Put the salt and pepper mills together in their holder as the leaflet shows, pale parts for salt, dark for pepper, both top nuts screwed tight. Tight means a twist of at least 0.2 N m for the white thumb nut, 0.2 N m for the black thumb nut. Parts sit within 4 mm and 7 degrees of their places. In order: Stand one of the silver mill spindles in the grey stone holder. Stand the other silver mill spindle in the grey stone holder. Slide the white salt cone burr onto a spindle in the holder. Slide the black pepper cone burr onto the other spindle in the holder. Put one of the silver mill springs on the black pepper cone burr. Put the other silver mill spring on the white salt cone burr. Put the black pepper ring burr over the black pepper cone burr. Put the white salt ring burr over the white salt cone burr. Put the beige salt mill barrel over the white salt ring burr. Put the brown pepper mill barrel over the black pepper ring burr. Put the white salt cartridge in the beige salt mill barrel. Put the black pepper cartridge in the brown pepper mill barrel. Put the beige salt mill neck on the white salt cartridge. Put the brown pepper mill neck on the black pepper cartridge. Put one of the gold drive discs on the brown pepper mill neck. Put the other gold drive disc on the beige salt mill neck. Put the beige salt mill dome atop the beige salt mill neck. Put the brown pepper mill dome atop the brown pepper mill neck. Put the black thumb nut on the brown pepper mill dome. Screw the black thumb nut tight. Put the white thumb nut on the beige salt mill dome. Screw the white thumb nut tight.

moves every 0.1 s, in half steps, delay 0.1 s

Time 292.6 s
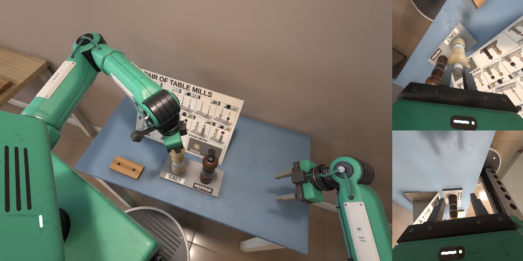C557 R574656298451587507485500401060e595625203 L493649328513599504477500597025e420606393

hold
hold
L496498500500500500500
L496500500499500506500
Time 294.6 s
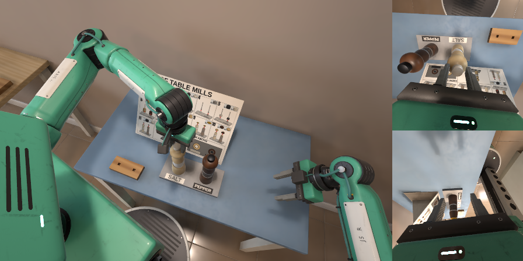C557 R574656298451587507485500401060e595625203 L493650328500600500407500535038e423601391

L496498498499390502500
L496498498499390502500
L497498501500390500500
L497498501500390500500e494472495
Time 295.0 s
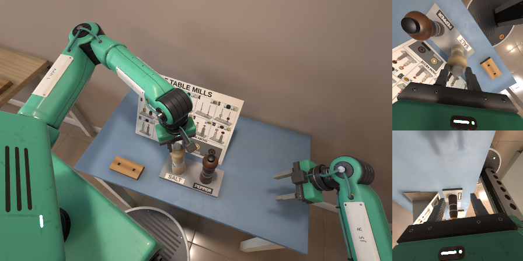C557 R574656298451587507485500401060e595625203 L493650328499600500409499458038e423596390

L496498498500390500500
L496498498500390500500
L498500499500390500500
L498498499499390502500e497470492
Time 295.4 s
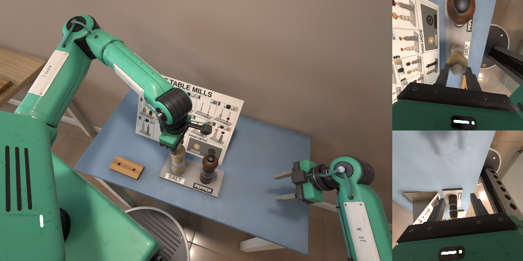C557 R574656298451587507485500401060e595625203 L493650328500600500466500406038e421590389

L498498499499390502500
L496498498500390500500
L496498498500390500500
L496498498499390502500
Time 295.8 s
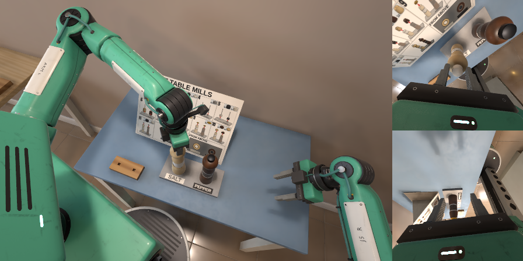C557 R574656298451587507485500401060e595625203 L493650329500600500543500410038e421584388

L498498499499390502500e500464485
L498498499500390500500
L496498498502390501500
L496500498499398502500
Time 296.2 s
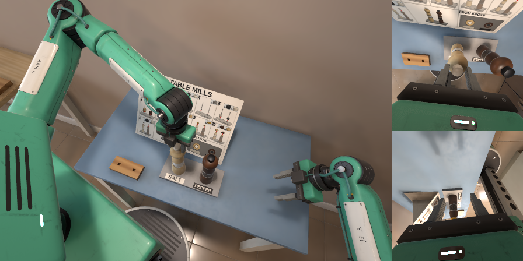C557 R574656298451587507485500401060e595625203 L493649329500600500595500467038e420576385

L498498499499434502500
hold
hold
L498498499501500498472
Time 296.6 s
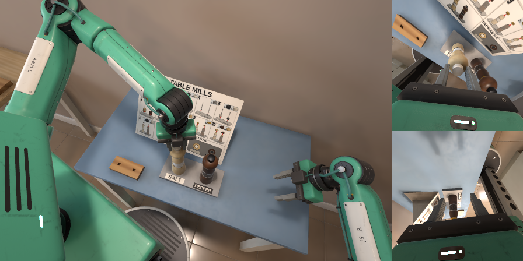C557 R574656298451587507485500401060e595625203 L493650328499600500599501516038e420572383

hold
hold
hold
L496500500500508500500
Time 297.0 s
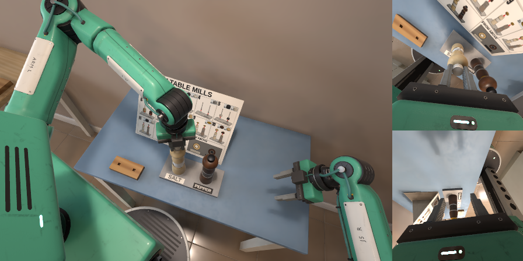C557 R574656298451587507485500401060e595625203 L493649328500600500599500516025e420572383

L496500500500544500500
L496500500500584500500
L497500501500604500500e504534515
L498500499501608498500
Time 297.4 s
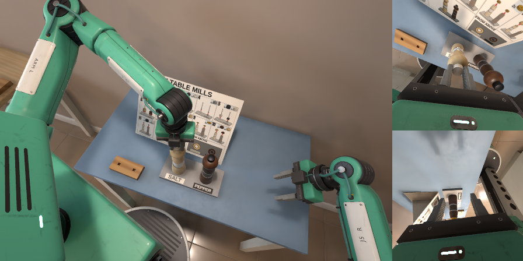C557 R574656298451587507485500401060e595625203 L493649328500600500599500486025e420575384

L498500499501608498500
L498500499501608498500
L497500501499608497500
L498500499499608497500e501530512
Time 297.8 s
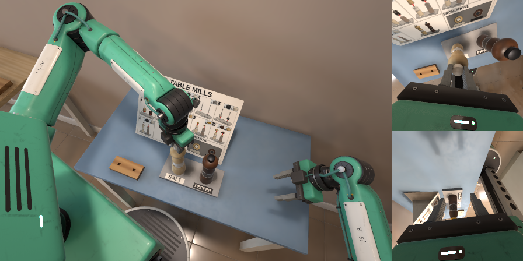C557 R574656298451587507485500401060e595625203 L493650328499600501561501421025e421582387

L498500499499608497500
L498500499499608497500
L498500499499608497500
L498500499499610497500
